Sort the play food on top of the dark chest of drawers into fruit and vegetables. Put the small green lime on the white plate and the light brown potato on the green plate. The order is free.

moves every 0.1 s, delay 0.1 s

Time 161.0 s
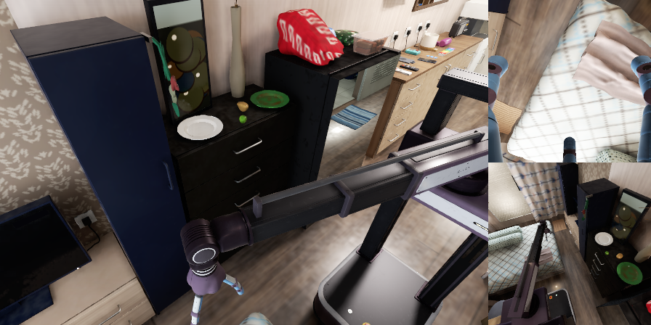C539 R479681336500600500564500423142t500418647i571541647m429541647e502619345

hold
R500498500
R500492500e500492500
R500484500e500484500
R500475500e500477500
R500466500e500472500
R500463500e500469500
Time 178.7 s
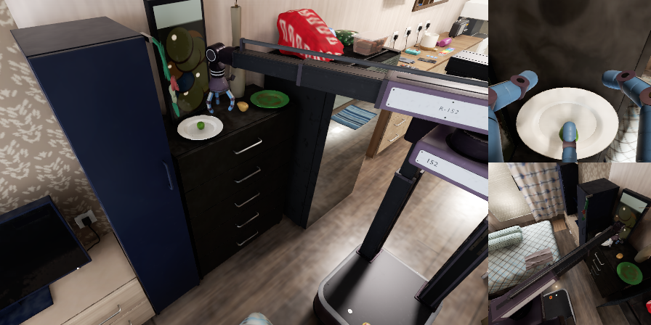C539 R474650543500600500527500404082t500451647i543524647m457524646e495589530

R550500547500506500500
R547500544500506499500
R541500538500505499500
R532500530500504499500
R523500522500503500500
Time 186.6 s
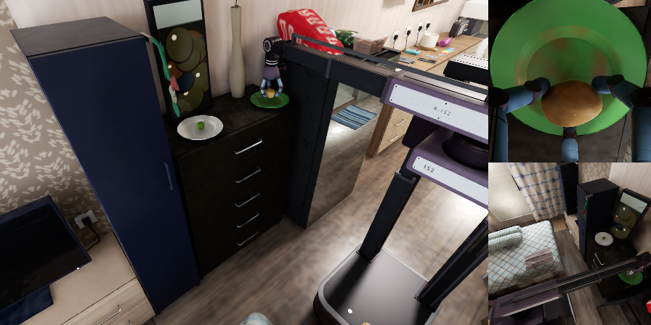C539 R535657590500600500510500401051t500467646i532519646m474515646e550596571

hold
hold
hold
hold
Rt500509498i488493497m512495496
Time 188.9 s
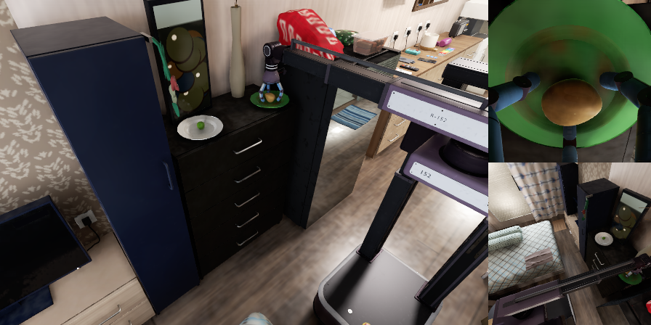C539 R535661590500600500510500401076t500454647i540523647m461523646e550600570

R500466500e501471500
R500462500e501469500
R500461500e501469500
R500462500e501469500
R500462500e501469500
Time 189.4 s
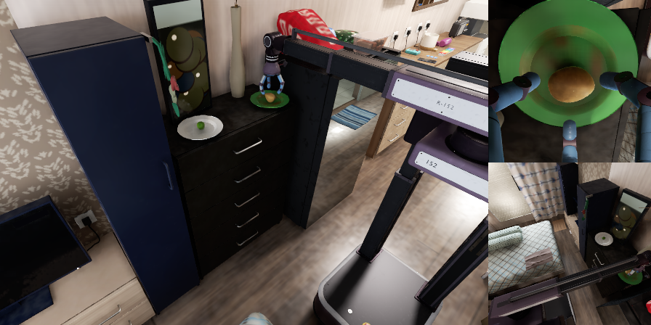C539 R535650590500600500510500401076t500454647i540523647m461523646e550590571

R500462500e501469500
R500463500e501469500
R500466500e501469500
R500473500e501474500
hold
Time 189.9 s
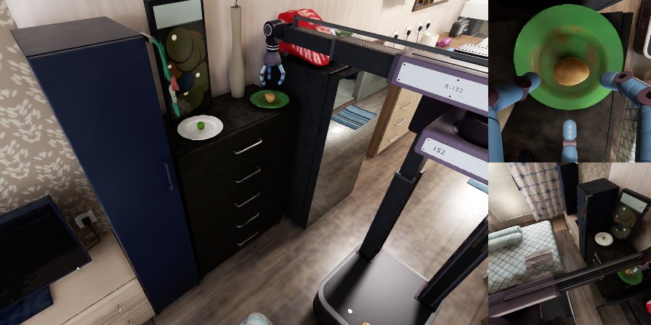C539 R535638590500600500510500401076t500454647i540523647m461523646e550577571

hold
hold
hold
hold
hold
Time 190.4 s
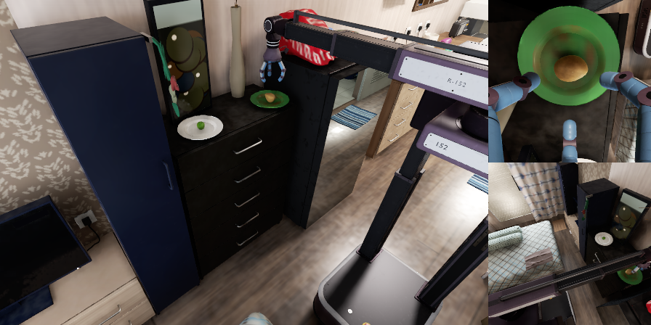C539 R535635590500600500510500401076t500454647i540523647m461523646e550573571

hold
hold
hold
hold
hold
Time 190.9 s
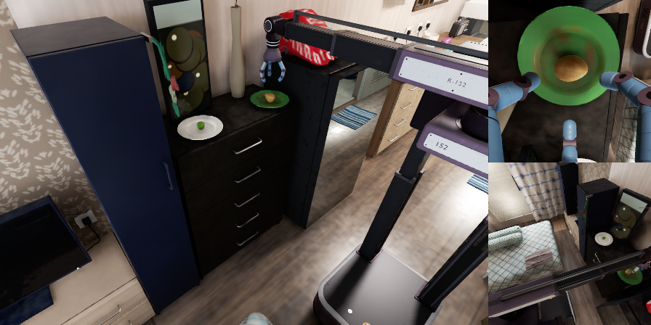C539 R535635590500600500510500401076t500454647i540523647m461523646e550573571

done
